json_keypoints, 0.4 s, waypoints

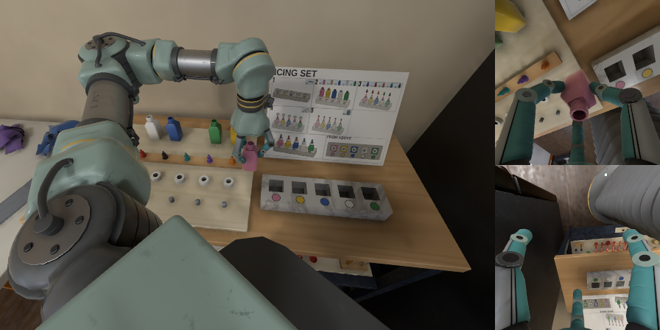R 335 -253 1122, 0 0 -100, 0 100 0, 142, tips 0 -82 147, 71 41 147, -71 41 147. L 390 310 998, 0 1 -100, 58 -82 -1, 43, tips 0 29 146, 26 -15 146, -26 -15 146. Base. Head 41 49. Camera 84 52 1402, 50 43 -75, 65 -76 0
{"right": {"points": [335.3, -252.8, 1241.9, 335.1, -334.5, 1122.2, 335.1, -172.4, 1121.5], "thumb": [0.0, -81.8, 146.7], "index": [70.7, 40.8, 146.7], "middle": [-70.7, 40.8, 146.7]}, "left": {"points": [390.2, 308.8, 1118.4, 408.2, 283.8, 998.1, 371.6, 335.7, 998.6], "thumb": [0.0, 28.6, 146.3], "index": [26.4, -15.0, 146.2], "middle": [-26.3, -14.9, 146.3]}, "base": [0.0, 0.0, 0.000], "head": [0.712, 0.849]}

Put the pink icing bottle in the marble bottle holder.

{"right": {"points": [335.3, -253.1, 1241.9, 335.3, -334.5, 1122.1, 334.9, -172.4, 1121.7]}, "left": {"points": [403.3, 218.0, 1094.4, 417.1, 198.2, 974.3, 389.0, 237.9, 974.4], "thumb": [0.0, 19.0, 143.1], "index": [12.0, -7.7, 140.8], "middle": [-11.9, -7.6, 140.8]}, "base": [-0.1, 0.0, 0.000], "head": [0.710, 0.849]}
